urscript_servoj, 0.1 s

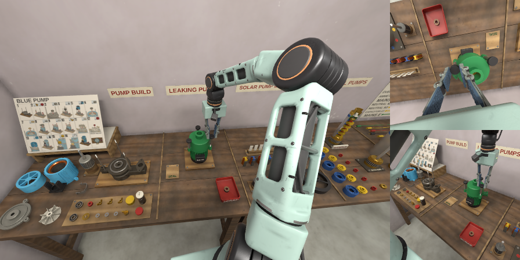R joints 38 42 44 92 -33 60 -164, 558 -75 233, 0 0 -100, 1 100 0, 27. Torso joints 435. Base. Camera 2 119 779, 73 -14 -66, -19 -98 0
servoj([0.6662, 0.7284, 0.7751, 1.5993, -0.5706, 1.0556, -2.8611])
rq_move(206)
set_torso([0.435])
set_base([0.000, 0.000, 0.0000])

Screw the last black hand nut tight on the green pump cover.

servoj([0.6630, 0.7318, 0.7715, 1.6008, -0.5733, 1.0506, -2.8568])
rq_move(220)
